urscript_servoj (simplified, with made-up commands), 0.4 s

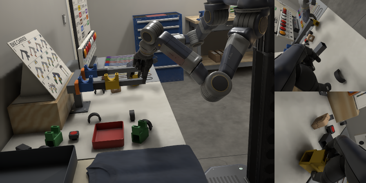R joints 74 58 -92 92 38 -51 -2, 541 -363 42, 13 -34 -93, 93 36 0, 23, tips 15 19 124, 15 70 125, 7 43 70, -10 41 62, -21 39 56. L joints 37 55 -46 93 74 -96 -58, 502 137 200, 26 0 -97, 0 100 0, 39, tips 15 -10 124, 15 -83 125, 6 -44 74, -10 -40 66, -21 -39 59. Torso joints 574. Base. Camera 557 1305 560, -2 -94 -34, -100 5 -8
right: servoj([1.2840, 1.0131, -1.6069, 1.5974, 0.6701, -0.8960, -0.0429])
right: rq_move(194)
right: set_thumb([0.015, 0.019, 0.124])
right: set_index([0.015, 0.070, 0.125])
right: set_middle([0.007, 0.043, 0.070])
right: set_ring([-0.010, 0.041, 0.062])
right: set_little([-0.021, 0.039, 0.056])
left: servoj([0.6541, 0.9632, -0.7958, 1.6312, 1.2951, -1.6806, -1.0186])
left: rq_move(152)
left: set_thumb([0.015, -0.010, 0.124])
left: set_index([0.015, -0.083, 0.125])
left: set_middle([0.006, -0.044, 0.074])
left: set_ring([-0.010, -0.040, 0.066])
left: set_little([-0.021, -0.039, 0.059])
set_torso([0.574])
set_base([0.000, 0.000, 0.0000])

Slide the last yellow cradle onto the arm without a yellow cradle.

right: servoj([1.3509, 1.1344, -1.5979, 1.7492, 0.9076, -0.9259, -0.2225])
right: rq_move(234)
right: set_thumb([0.016, 0.040, 0.119])
right: set_index([0.017, 0.049, 0.119])
right: set_middle([0.007, 0.043, 0.066])
right: set_ring([-0.010, 0.042, 0.058])
right: set_little([-0.021, 0.039, 0.053])
left: servoj([0.6552, 0.9609, -0.7969, 1.6321, 1.2938, -1.6796, -1.0200])
left: set_index([0.015, -0.084, 0.125])
set_torso([0.575])
set_base([0.000, 0.000, -0.0002])
